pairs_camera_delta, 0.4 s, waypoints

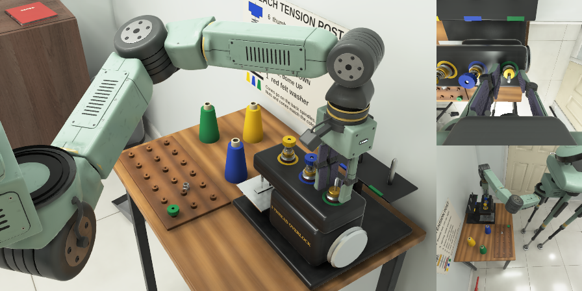R 207 69 805, 4 80 60, 50 50 -70, 36. Base. Camera 715, -3 -80 -59

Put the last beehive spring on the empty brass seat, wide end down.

position x=-8 y=-37 z=-21 rotation rx=-0.2 ry=-4.8 rz=-3.6 grip=-12 | base forward=+0 left=+0 turn_left=+0.0
